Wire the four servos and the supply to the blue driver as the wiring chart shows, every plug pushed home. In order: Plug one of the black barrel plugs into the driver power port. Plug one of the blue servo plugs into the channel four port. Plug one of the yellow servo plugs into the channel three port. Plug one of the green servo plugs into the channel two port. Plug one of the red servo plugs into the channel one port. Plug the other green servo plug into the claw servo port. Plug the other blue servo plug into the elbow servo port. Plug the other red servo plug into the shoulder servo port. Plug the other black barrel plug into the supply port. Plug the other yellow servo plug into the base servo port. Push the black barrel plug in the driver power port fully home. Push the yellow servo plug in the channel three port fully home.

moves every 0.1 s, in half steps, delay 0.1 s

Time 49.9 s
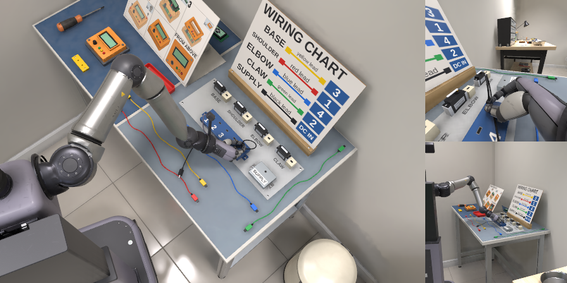C565 R535808392562561549564497423002t514529604i513549605m506538552r492536547e454724407

Rt500522491i505476488
Rt500525488i505473485
Rt501526488
hold
Ri505473485
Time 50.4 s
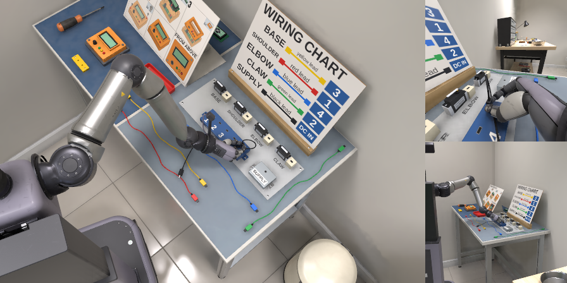C565 R535808392562561549564497423002t513529604i514548605m506538552r492536547e454724407

hold
R499502502498500499500
R499506504493500496500
R498510506487500494500
R496514505489500495500
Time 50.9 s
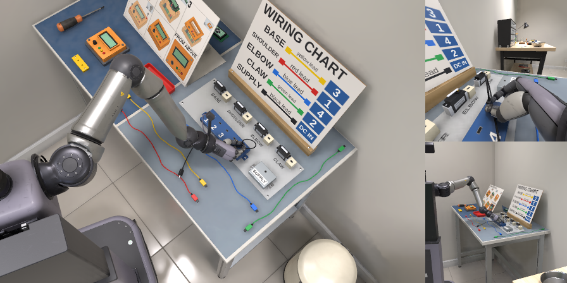C565 R535808392563561548564494423002t513529604i514548605m506538552r492536547e453725408

R499514504
R499514502
hold
hold
R503514505498500506500
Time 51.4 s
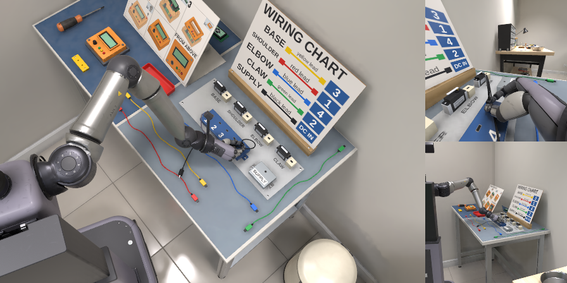C565 R535809392565561546564490423001t514529604i514548605m506538552r492536547e451728410

R503518505498500508500
R503518505498500508500
hold
hold
hold
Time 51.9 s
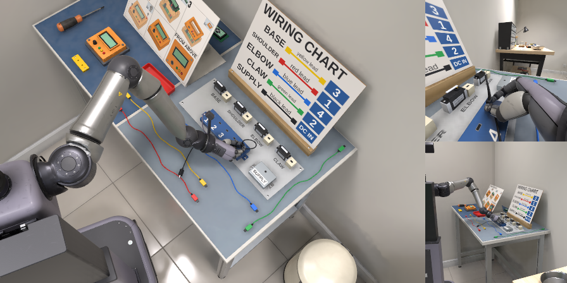C565 R535810392563563545564491423001t515529604i514548605m506538552r492536547e451728409

R499502502
R500496500t499520492i504479490
R500496500t499507498i501492498
Rt500499500i500501500
Rt501498500i500502500
Rt501497500i500503500
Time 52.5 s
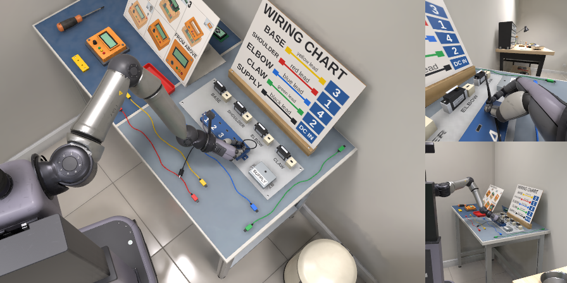C565 R535809392562564545564491423003t514528604i513549606m506538552r492536547e451727409

Rt501496500i500503500
Rt499495500i499506500m500499504r500499504
hold
R499496498t498498500m500499507r500499504
Ri500501500m499500504r500499504
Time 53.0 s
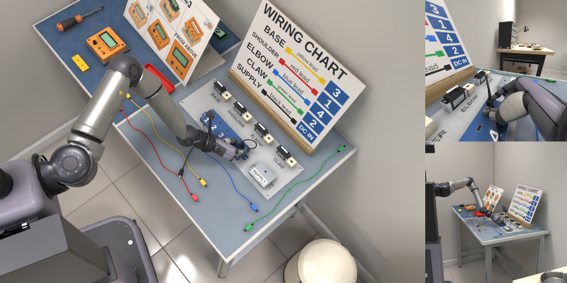C565 R535809393562564545564491424011t514523604i513556606m506537555r492535550e451727409

Rr500499504
Rm500500502
Rm500500502r500499502
hold
Rm500500502r500500501
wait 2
R490480493t500499501i500501500
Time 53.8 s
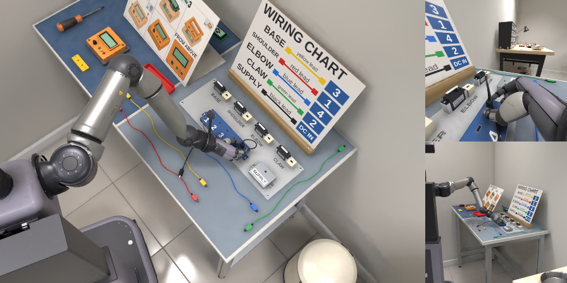C565 R535809392562564545564491424012t513522604i513557606m505536561r492534555e451727409

R483460489498502501500
R477448487490516512500t500499500
R476448489485532523500
R475456501482540532500
R470466516485542537500
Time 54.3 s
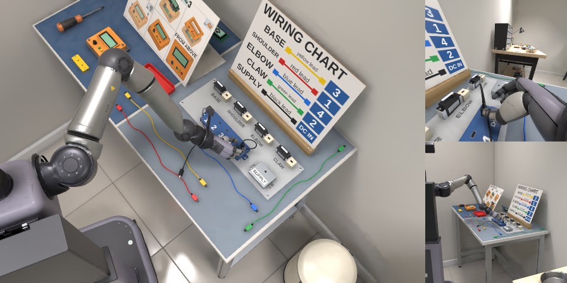C565 R533802390562570536558491419014t513521605i513558606m505537562r492534556e443722411

R462478528486544540500
R454484534487546544500
R450486533487550544500
R449488537488552547500
R446490540490552547500
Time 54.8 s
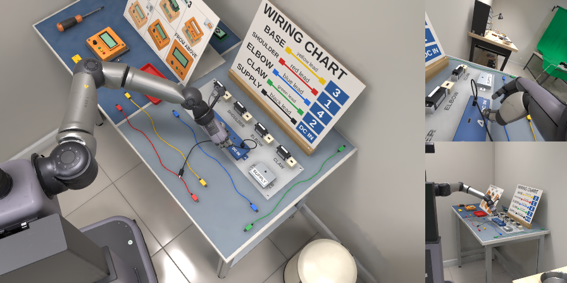C565 R524798394545589509530495405014t513521604i513558606m505537562r492534556e424741415

R443492545494552546500
R440494549500550548500
R437496550505550547500
R433496549508550548500
R433496549511550547500e572458484
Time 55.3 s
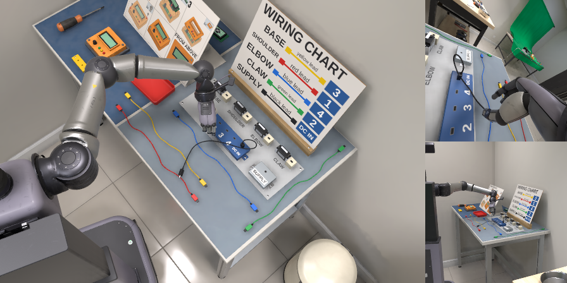C565 R511797404512599495494496400014t513521604i513558606m505537562r492534556e434737415

R433496549515550546500
R433498549518550545500
R434498545522550546500
R437498544526550545500e558460474
R442500539529550542500e555454470
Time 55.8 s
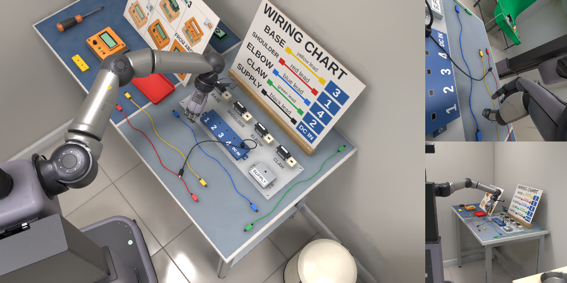C565 R495797415478597507458497409014t513521604i513558606m505537562r492534556e446730411

R447504536532550539500e556452467
R452510527533550535500e554460466
R458518523536548534500
R468534517530538526500
R478552512520524516500
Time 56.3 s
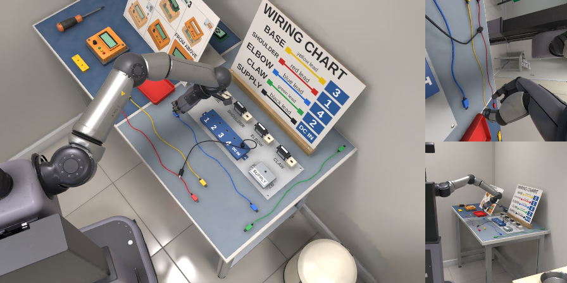C565 R483798423460583540428499430014t513521604i513558606m505537562r492534556e457720405

R486558506510512507500
R493554504
R496536501
R499518498
hold
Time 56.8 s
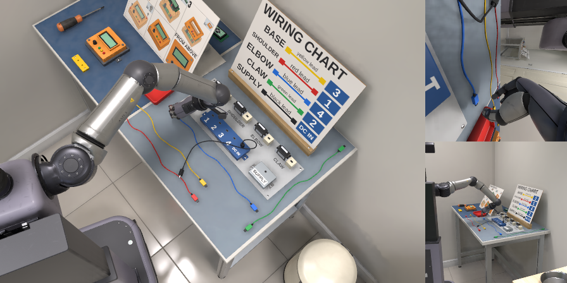C565 R480809426459575552421500439014t513521604i513558606m505537562r492534556e462725403

hold
hold
R498512501
R498524501
R498534501
R498536499
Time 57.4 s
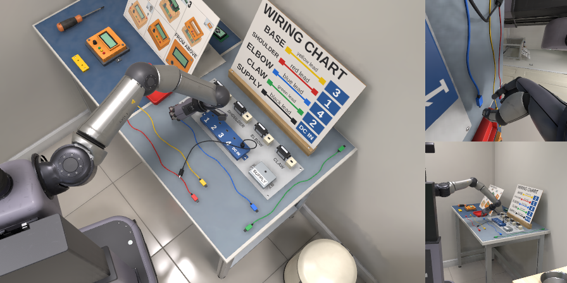C565 R480811426460575552421500439014t513521604i513558606m505537562r492534556e463727403

R498528499
R498518499501500498500
hold
hold
hold
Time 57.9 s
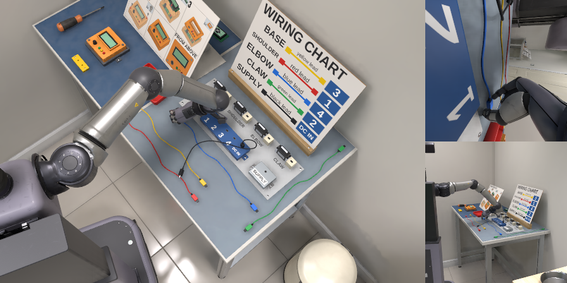C565 R480817426460575552421500439014t513521604i513558606m505537562r492534556e464731403

R498502499t500501500
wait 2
R498500499t501504499i501496499
R498498499t501510498i501489498m500500498r500500498
Rt502516496i503483495m500500497
Rt502515496i503484495r500500497
Rt501510497i502491497m500500497
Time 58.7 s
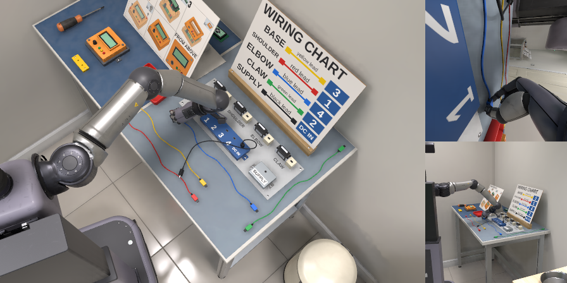C565 R480817426460576552421500439002t513528603i514550604m506537560r492534554e464731403

Rt500504499i500496499r500500498
Rt500502500i500498500m500500497r500500498
Rr500500498
Rt500504499i500496499m500500497r500500498
Rt501505499r500500498
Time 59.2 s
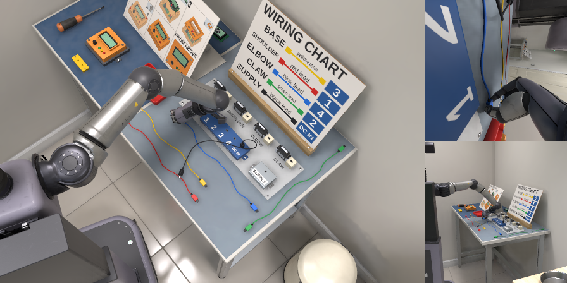C565 R480817426460576552421500439003t513528604i514550604m506537556r492534551e464731403

R498490499r500501498
R498474499t501504499m500501499
R498454499498496499500t500503499i500497499m500501500
R498436499495492496500
R498428499486484490500m500500501
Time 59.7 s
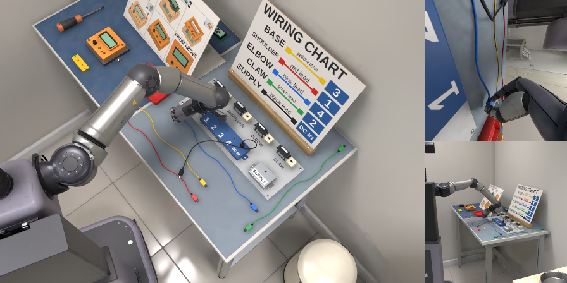C565 R480812426460576551422500438004t513528604i513550604m506537554r492535549e463729403

R502428501479472479500r500500501
R509436498473460471500t500504499
R516446496470454466500t501505499i501495499
R524460490471452464500t501506499i501494499m500500499r500501499
R532472484474452463500t501507498i501493498e454504520
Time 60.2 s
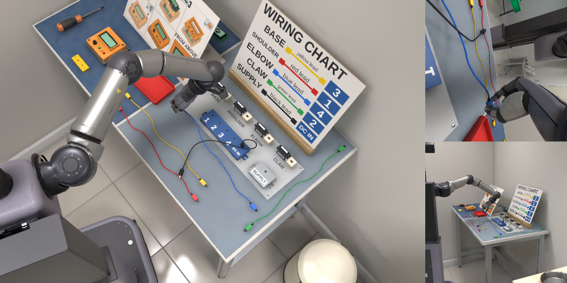C565 R483799425465590527440501420003t513528604i513550605m506537555r492535550e452722408

R540482479477452460500i501492498m500500498r500501498
R547490476480452456500t500506498i501493498
R550496471482452455500t500505498i501495498
R555498469487454454500t500506498i501494497
R558498465488454455500t501507498i501493497
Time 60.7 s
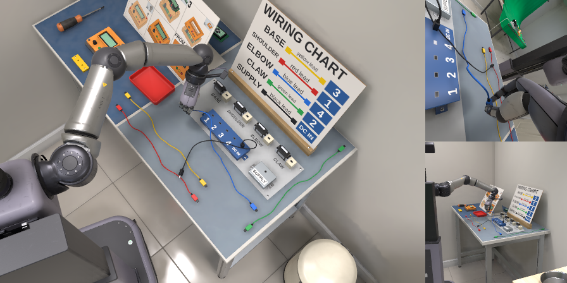C565 R492796420487599505469501405003t513528604i513550605m506537553r492536547e441723412

R561498462493452454500t501508498e435534516
R562498460495452453500
R562498460500452452500
R562498460504452451500
R563500458506452452500
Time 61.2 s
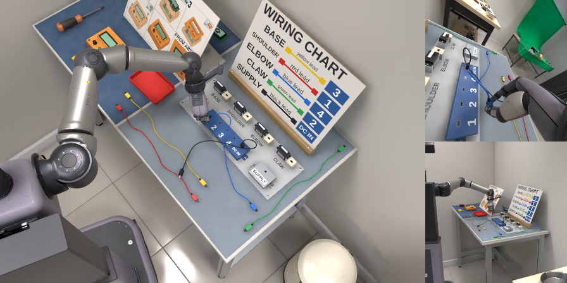C565 R507796412520598502505501400002t513529604i513550604m506537553r492536547e427729415

R560500460510452453500
R556502460514454454500
R551502461518454455500
R549502462520454456500
R542504463521454456500
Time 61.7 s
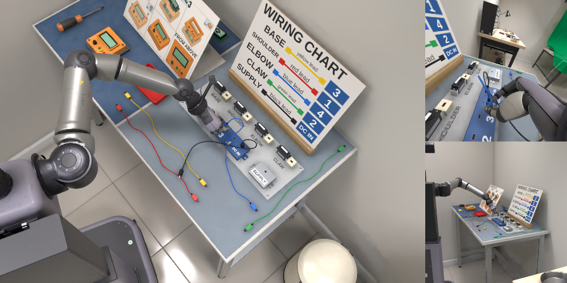C565 R522797404550583525544501410002t513529604i513550604m506537553r492536547e421730415

R536508465523456459500e640394458
R522518475522466469500
R510532488515478484500
R501530496
R498518499t501505499i501496499
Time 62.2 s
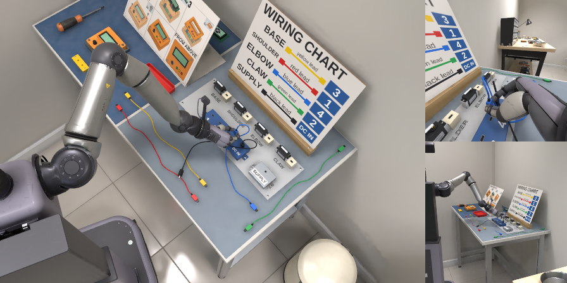C565 R529800400557565550566500425002t513529604i513550604m506537553r492536547e443714409

Rt500502499i500498500m500500501
Rm500500502r500499501
Rm500500503r500499502
hold
R498500499501500498500
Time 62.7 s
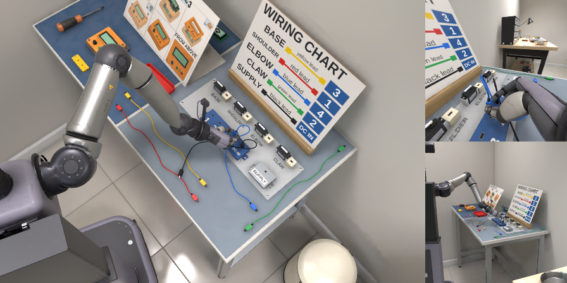C565 R529801400557565551566501425003t513528603i513551605m506537555r492535549e445716409

R496510501504502495500
R494520498505504489500
R494524498508506486500
R494522498508506486500
R496514499
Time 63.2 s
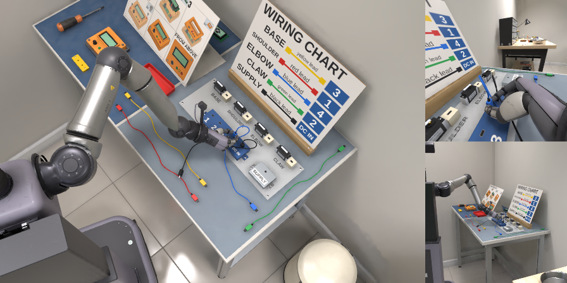C565 R529804400561560551565499424003t513528603i513551605m506537556r492535549e445720410

hold
R499502498501500498500
hold
hold
R498498499
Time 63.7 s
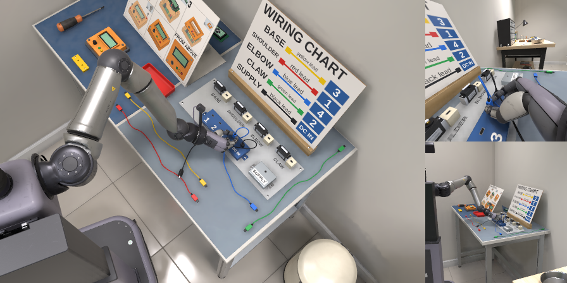C565 R529806400564557552564499423003t513528603i513551605m506537556r492535549e445724411

R498498499501500498500t500506499i501493498
R496500499502502494500m500500499r500500499
R496502499500502492500i501493498m500500498
R498504501t501507498i501493498r500501498
R498506501m500500498
R498506499i501493498
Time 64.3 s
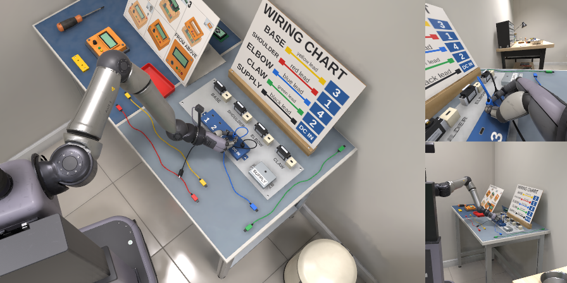C565 R528807400566554551563497422003t513528604i513550605m506537554r492535548e444726412

R498508499
R500510500t500508498i501492497
Rt500510497i502490496
Rt500512497i502488496
R499506502t500513495i502486495
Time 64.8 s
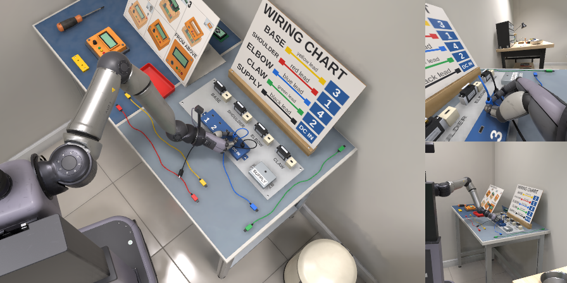C565 R529808400567554551563496422002t514529604i513550605m506537553r492536547e444728412

Rt500515494i502485494
Rt500517494i503482493
Rt500516494
Rt500519492i504479491
Rt501525488i505473486
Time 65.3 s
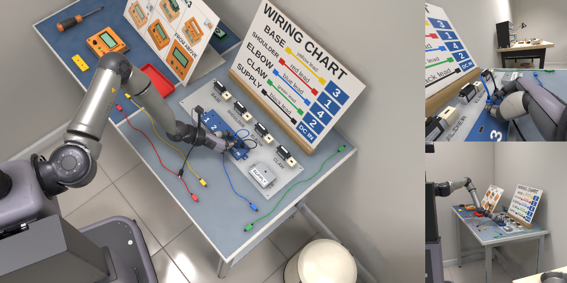C565 R529808400567554551563496422001t515530604i513550605m506537553r492536547e444728412

R500504500t501526487
Ri505472485
Ri505472485
hold
R498504501498500499500t501526487
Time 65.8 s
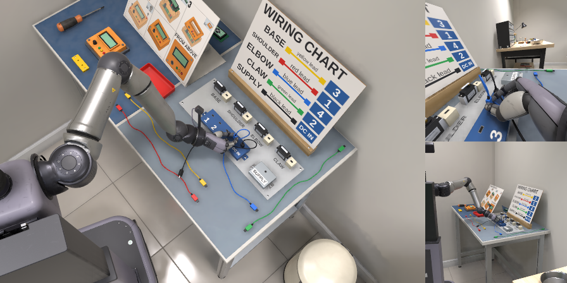C565 R529808400567554551563496422000t515531603i514550605m506537553r492536547e444728412

R497506503491500495500e493518504
R496510507484500489500
R498514508486500492500
R498516506491500495500
hold
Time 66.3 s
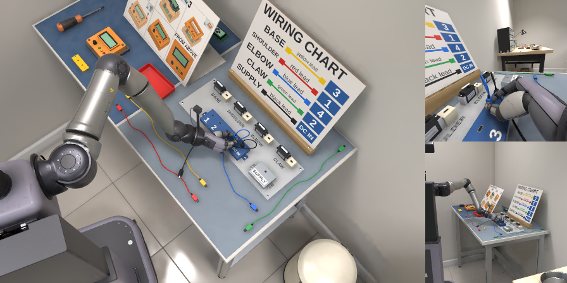C565 R529808400570553548562488423000t517532603i513550605m506537553r492536547e441732413

R498512506
hold
hold
R498510506
hold
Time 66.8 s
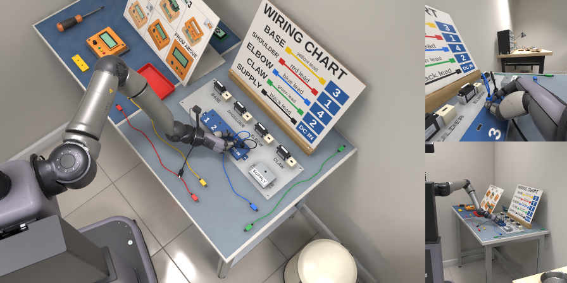C565 R529809400571553547562486423000t518533603i513551605m506537553r492536547e441733413

R498510506496494499500
R496508507490484493500t498523489i506472486
R496508507488480490500
hold
hold
hold
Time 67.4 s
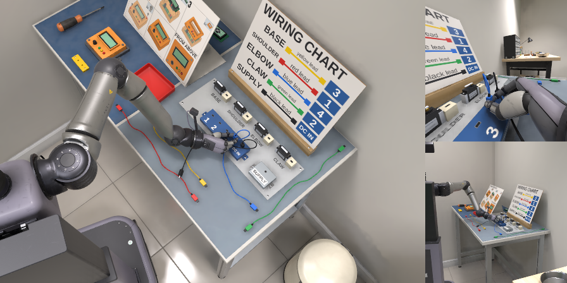C565 R528809400569552550567479429000t519534603i513551606m506537553r492536547e440737414

R498508506499498502500
hold
hold
R498514508497502497500
R497518510493504494500
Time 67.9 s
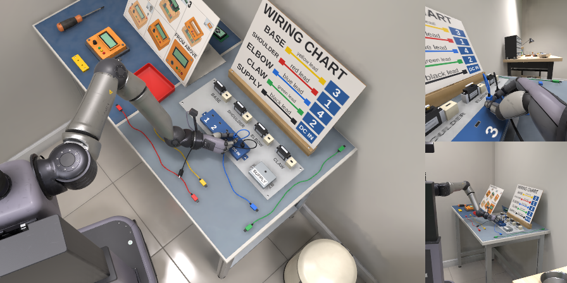C565 R528809400569552551568478430000t519534603i513552606m506537553r492536547e440737414

R495518509
Rt496520490i506471486
R498514508
hold
hold
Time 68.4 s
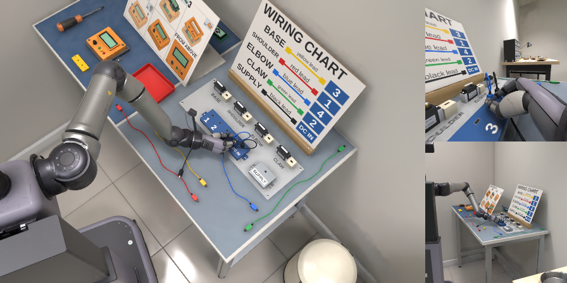C565 R528810400572551548565474429000t521537602i513553606m506537553r492536547e438740414

hold
R497508510495498496500t495515493i506471487
R495504511492498493500t494514494i505472488
R495504511492500493500t494513495i505473489
Rt494512495i505474489
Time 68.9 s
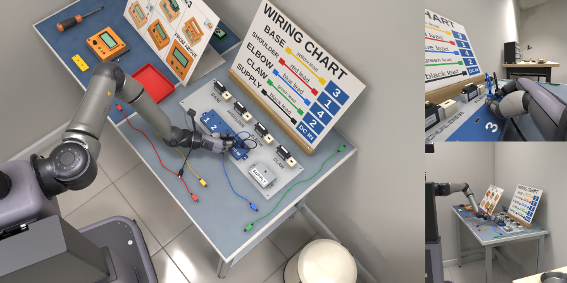C565 R528810400573550546565469430000t522537601i513554606m506537553r492536547e437741414

hold
hold
Rt494512495i505474490
hold
R498508506505500506500t495517492i506469486
R501514504512504510500t495518491i506468485
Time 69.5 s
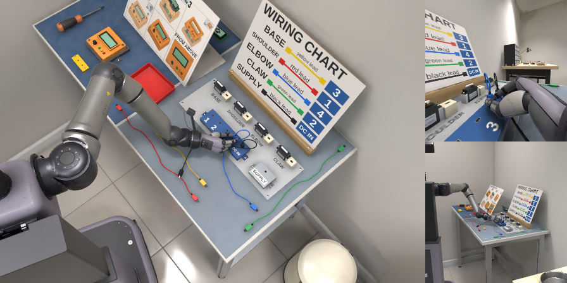C565 R528810401574549545564467430000t521537602i512554607m506537553r492536547e436742414

R501518504513506512500t496518491
hold
R500514506
hold
hold
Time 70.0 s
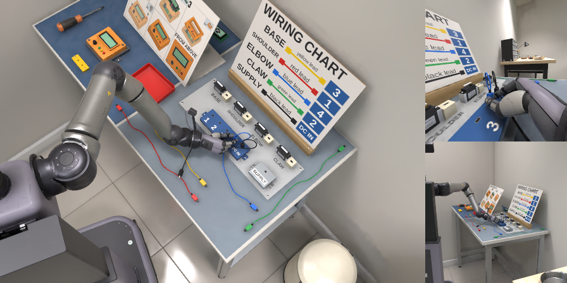C565 R528811400574550546563475427000t523539601i513554607m506537553r492536547e438740414

R502506507506500508500t493513494i505471488
R503498505509502511500t492510496i504474490e515472498
R503492503512502514500t492508497i504476491
R502488501512502514500t493507497i504478492
R502484501512502514500t493507497i503479493
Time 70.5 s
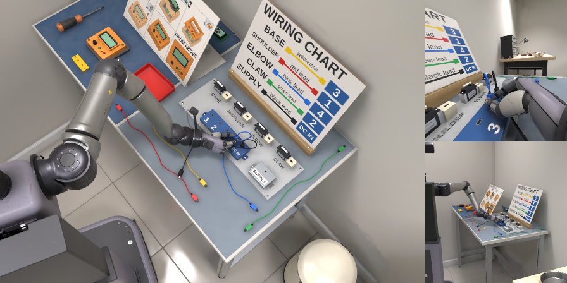C565 R528810400572551548564480425000t521537602i513554607m506537553r492536547e439737414

R501482498512504514500t494508497i503481493
R501478496513504512500t495508498i501484495
R500478494513504512500t497505499i502489497
Rt497504499i501491498m500500501r500500501
Rt498506498m500500502r500499501
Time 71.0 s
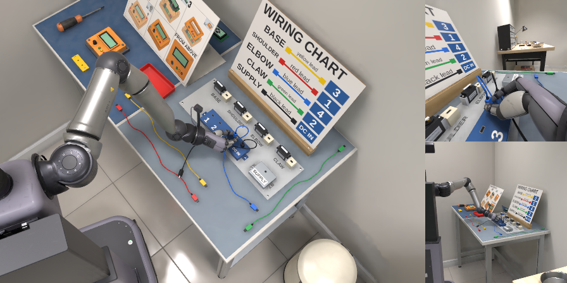C565 R529807401568554551563493423001t515530605i513551606m506537553r492536547e442728412

Rr500499502
R498498499m499500502
hold
hold
R497502497498500499500t500508498i502490497
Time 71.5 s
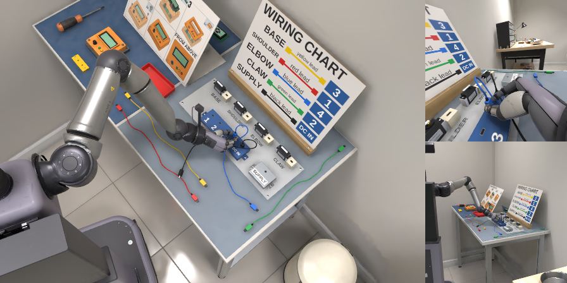C565 R529806400567554551563497422002t514529605i513551606m505537556r492535549e443726412

R497506495497502497500
R497510495495502496500
R499510498
R499508498
R498508499
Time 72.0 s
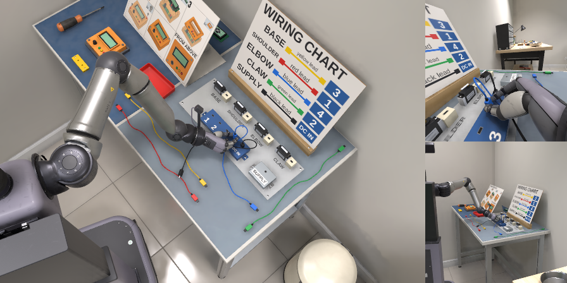C565 R529808400568554549562494422002t514529605i514550606m505537556r492535549e442728412

R498508499
R500510500t499510497i501489496m500500499r500500499
Rt499511497i501487496
Rt499512496i501486495m500500498r500501498
Rt499513496i502485495
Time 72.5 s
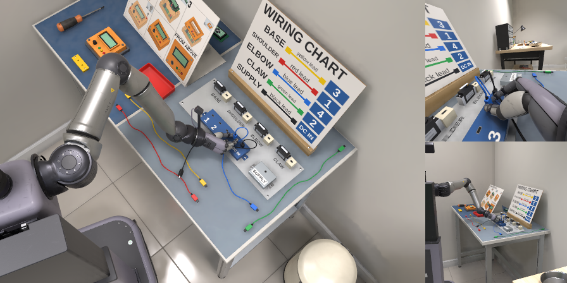C565 R529809399568554549562493422002t514530605i513550606m505537555r492535549e443730413

Rt500514495i503483494m500501498
R497506503t499515495
hold
R497502503t499513495
R497496503
